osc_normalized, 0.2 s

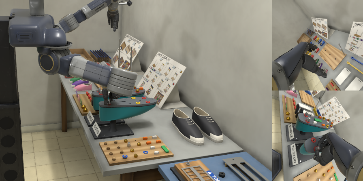R 351 -31 155, 3 4 -100, 65 76 5, 5, tips 17 33 106, 19 60 108, 7 45 63, -10 42 56, -22 42 51. L 539 559 429, -1 0 -100, -34 -94 0, 96, tips 15 12 123, 21 -106 124, 4 -106 125, -13 -107 122, -28 -104 102. Base. Camera -43 -1451 753, 33 88 -33, 94 -33 6

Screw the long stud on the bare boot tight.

[-0.001, -0.004, 0.006, 0.007, 0.003, -0.475, 1.00, 0.009, -0.001, 0.002, 0.000, 0.000, 0.000, 0.000, 0.000, 0.000, 0.000, 0.000, 0.000, 0.000, 0.000, 0.000, 0.000, 0.000, 0.000, 0.000, 0.000, 0.000, -1.00, 0.000, 0.000, 0.000, 0.000, 0.000, 0.000, 0.000, 0.000, 0.000, 0.000, 0.000, 0.000, 0.000, 0.000, 0.000, 0.000, 0.000, 0.000]
